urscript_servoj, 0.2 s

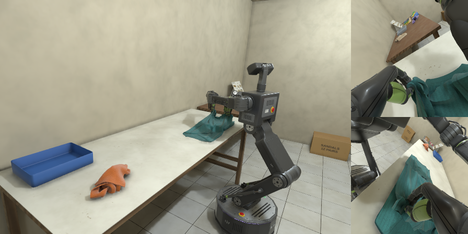R joints 77 58 -78 99 118 -75 -68, 423 -207 909, 0 2 -100, -23 97 2, 2, tips 16 42 122, 20 60 126, 4 57 125, -13 53 123, -28 53 109. L joints 87 -8 -89 42 96 -47 -14, 607 -168 921, 5 -7 -100, -50 86 -9, 0, tips 16 -46 121, 21 -61 125, 5 -61 125, -12 -57 122, -28 -58 109. Torso joints 377. Base. Camera -804 1565 1438, 73 -63 -27, -64 -76 5
servoj([1.3448, 1.0173, -1.3673, 1.7227, 2.0591, -1.3079, -1.1855]) # right
rq_move(250) # right
set_thumb([0.016, 0.042, 0.122]) # right
set_index([0.020, 0.060, 0.126]) # right
set_middle([0.004, 0.057, 0.125]) # right
set_ring([-0.013, 0.053, 0.123]) # right
set_little([-0.028, 0.053, 0.109]) # right
servoj([1.5136, -0.1354, -1.5612, 0.7329, 1.6777, -0.8153, -0.2479]) # left
rq_move(255) # left
set_thumb([0.016, -0.046, 0.121]) # left
set_index([0.021, -0.061, 0.125]) # left
set_middle([0.005, -0.061, 0.125]) # left
set_ring([-0.012, -0.057, 0.122]) # left
set_little([-0.028, -0.058, 0.109]) # left
set_torso([0.377])
set_base([0.000, 0.000, 0.0000])

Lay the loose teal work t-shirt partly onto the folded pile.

servoj([1.3377, 1.0183, -1.3685, 1.7248, 2.0550, -1.3016, -1.1883]) # right
rq_move(255) # right
set_thumb([0.019, 0.069, 0.109]) # right
set_index([0.020, 0.039, 0.117]) # right
set_middle([0.004, 0.048, 0.121]) # right
set_ring([-0.013, 0.052, 0.122]) # right
set_little([-0.028, 0.054, 0.109]) # right
servoj([1.5072, -0.1361, -1.5620, 0.7318, 1.6741, -0.8104, -0.2489]) # left
set_thumb([0.019, -0.067, 0.110]) # left
set_index([0.020, -0.045, 0.119]) # left
set_middle([0.005, -0.052, 0.121]) # left
set_base([0.000, 0.000, -0.0001])
